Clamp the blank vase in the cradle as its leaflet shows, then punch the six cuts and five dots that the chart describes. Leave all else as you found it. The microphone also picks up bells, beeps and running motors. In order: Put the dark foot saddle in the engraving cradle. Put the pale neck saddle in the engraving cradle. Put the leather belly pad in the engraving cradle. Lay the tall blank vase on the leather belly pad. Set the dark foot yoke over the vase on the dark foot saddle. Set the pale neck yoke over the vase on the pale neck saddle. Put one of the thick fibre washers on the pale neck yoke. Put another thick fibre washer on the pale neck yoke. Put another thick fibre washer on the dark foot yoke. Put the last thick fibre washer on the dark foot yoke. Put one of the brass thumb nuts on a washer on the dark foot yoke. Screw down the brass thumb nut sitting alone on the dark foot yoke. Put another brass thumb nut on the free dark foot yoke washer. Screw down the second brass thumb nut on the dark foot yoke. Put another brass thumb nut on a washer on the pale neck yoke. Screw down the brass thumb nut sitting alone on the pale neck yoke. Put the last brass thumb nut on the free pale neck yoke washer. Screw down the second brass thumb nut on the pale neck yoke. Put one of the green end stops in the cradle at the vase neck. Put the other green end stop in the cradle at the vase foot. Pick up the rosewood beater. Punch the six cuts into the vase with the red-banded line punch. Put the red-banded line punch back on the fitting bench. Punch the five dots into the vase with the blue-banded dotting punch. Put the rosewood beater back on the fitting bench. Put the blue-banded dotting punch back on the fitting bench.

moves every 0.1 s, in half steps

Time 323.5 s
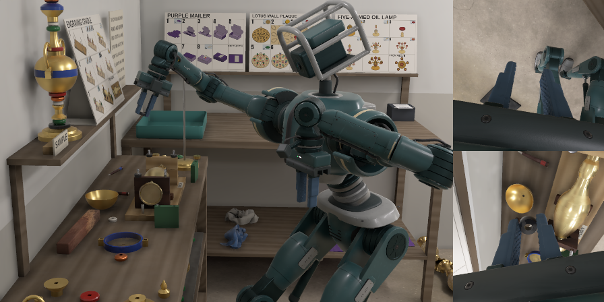C515 R433600729465593487585537538021e486588791 L548623585500600500452500588032e615594562

R536502437509468489500
R539500432511466488500
R541500431511466488500
R541502431511466488500
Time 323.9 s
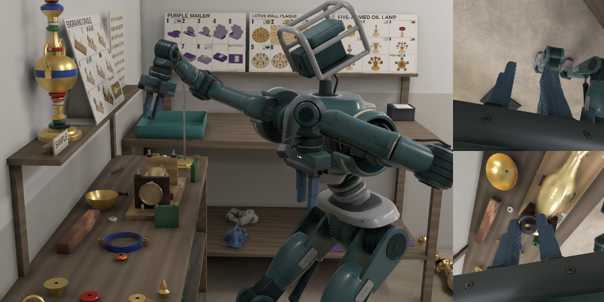C515 R441600715476596487575527560021e480585783 L548623585500600500452500588032e615594562

R541502431511464488500e474474451
R539500432510466487500
R539500432510466487500
R539502432511466488500e481468445
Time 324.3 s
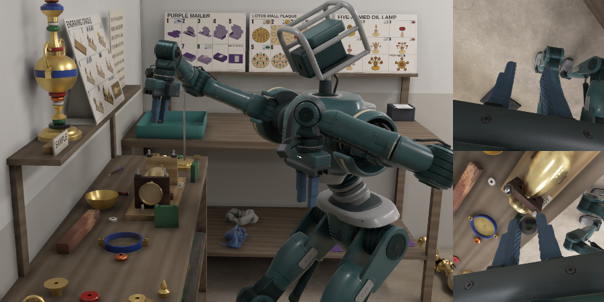C515 R449600701488599490559515579021e474580772 L548623585500600500452500588032e615594562

R539502432511464488500e487460442
R539506435511466488500e491460444
R536532440509468489500e488482449
R531560450508470491500
